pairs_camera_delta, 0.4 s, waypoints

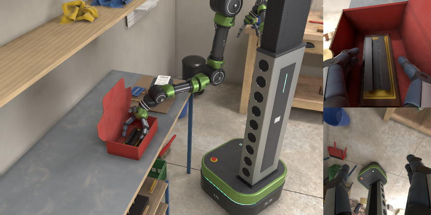R 640 -538 2408, 2 81 59, 100 -7 5, 126, tips 0 -75 146, 12 74 147, -12 74 147. L -135 138 1588, -23 94 -25, -88 -10 46, 90, tips 0 58 145, 12 -48 147, -12 -50 147. Base. Camera 1026, -2 -83 -55

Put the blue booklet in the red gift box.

R: position x=+0 y=+0 z=+0 rotation rx=+0.0 ry=+0.0 rz=+0.0 | L: position x=-1 y=-9 z=-6 rotation rx=+0.0 ry=+0.1 rz=-0.1 grip=+2 thumb thumb_x=+0 thumb_y=-3 thumb_z=+1 index index_x=+0 index_y=-5 index_z=+0 middle middle_x=+0 middle_y=-3 middle_z=+0 | base forward=+0 left=+0 turn_left=+0.0
